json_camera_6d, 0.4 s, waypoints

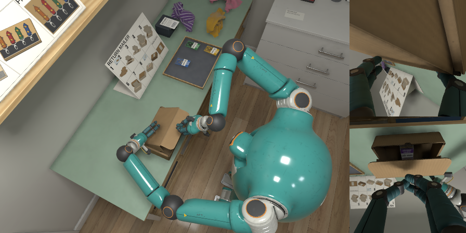R 28 44 1055, -55 9 83, -42 83 -38, 0, tips 0 -4 144, 12 2 146, -12 2 145. L -135 78 1176, 35 -35 87, -65 58 49, 111, tips 0 65 145, 12 -62 147, -12 -64 147. Base. Camera 2032, -5 -43 -90
{"right": {"position": [0.028, 0.044, 1.055], "rotation": [0.718, 0.557, 0.418, -0.421, 0.825, -0.375], "gripper": 0.000, "thumb": [0.000, -0.004, 0.144], "index": [0.012, 0.002, 0.146], "middle": [-0.012, 0.002, 0.145]}, "left": {"position": [-0.135, 0.078, 1.176], "rotation": [0.676, 0.736, 0.029, -0.649, 0.578, 0.495], "gripper": 0.111, "thumb": [0.000, 0.065, 0.145], "index": [0.012, -0.062, 0.147], "middle": [-0.012, -0.064, 0.147]}, "base": [0.000, 0.000, 0.000]}

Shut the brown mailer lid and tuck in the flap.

{"right": {"position": [0.020, 0.079, 1.077], "rotation": [0.715, 0.553, 0.427, -0.420, 0.829, -0.370], "gripper": 0.000, "thumb": [0.000, 0.015, 0.133], "index": [0.012, -0.013, 0.137], "middle": [-0.012, -0.014, 0.137]}, "left": {"position": [-0.135, 0.078, 1.176], "rotation": [0.675, 0.738, 0.030, -0.652, 0.576, 0.493], "gripper": 0.110, "thumb": [0.000, 0.065, 0.146], "index": [0.012, -0.061, 0.147], "middle": [-0.012, -0.064, 0.146]}, "base": [0.000, 0.000, 0.000]}
